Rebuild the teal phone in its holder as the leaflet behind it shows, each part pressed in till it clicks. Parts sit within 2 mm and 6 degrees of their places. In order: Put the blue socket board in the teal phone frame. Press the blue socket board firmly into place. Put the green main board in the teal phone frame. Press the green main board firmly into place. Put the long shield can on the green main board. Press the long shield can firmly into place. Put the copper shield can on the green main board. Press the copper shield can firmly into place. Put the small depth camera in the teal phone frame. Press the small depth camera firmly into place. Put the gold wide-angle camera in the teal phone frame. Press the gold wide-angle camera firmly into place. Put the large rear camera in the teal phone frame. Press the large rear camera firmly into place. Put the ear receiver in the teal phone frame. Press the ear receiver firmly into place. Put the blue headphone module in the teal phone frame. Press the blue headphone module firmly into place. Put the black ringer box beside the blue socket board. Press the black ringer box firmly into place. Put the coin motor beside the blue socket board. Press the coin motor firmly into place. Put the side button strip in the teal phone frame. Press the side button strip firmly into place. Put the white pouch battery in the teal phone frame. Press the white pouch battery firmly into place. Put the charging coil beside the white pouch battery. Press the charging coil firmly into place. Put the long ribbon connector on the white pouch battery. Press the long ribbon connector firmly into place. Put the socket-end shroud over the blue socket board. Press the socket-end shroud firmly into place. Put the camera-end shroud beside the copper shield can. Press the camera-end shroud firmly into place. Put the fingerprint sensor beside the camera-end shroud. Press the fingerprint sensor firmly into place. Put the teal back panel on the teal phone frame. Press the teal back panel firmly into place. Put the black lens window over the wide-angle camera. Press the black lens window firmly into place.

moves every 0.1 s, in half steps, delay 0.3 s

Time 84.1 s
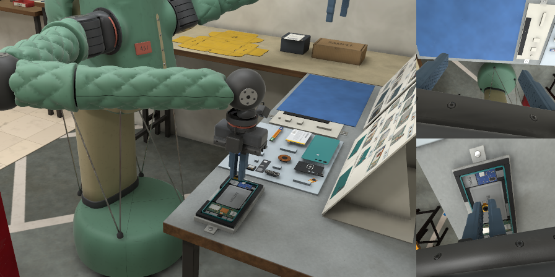C528 R519636458500600501589501454010e394577458 L608573610500600500440500420110e595550732

R483514452
R489516469
R493516483
R496514493
R497510499
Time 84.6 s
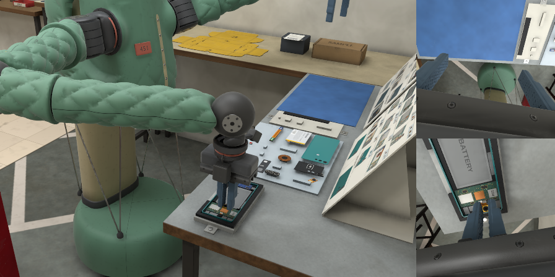C528 R513640438500600500589501454010e388580458 L608573610500600500440500420110e595550732

R499506503
hold
hold
hold
hold
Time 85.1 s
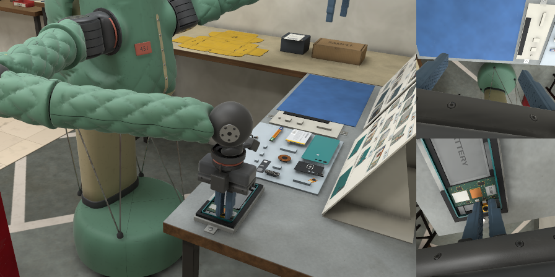C528 R512644436500600500589500454010e387582458 L608573610500600500440500420110e595550731

hold
R500496504
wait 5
R499498503
hold
hold
R499498503499500498504
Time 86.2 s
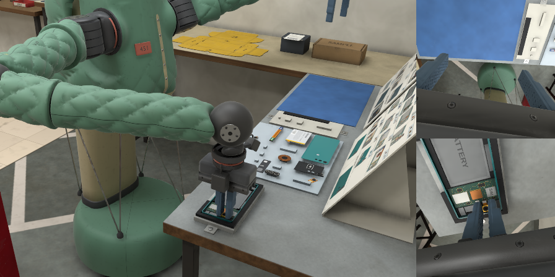C528 R512644437500600500589500454010e387582458 L608573610500600500440500420110e595550732

hold
R498498501500500500500
R500496500
hold
R499492503
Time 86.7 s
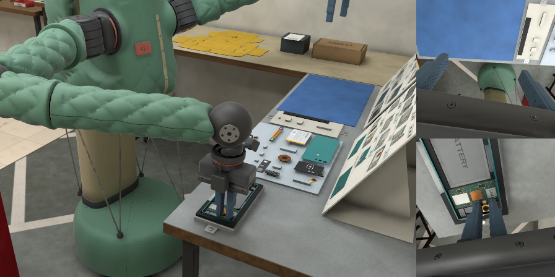C528 R512644437500600500589500454014e387582458 L608573610500600500440500420110e595550731

R499488503
hold
hold
hold
R499496503500500500486
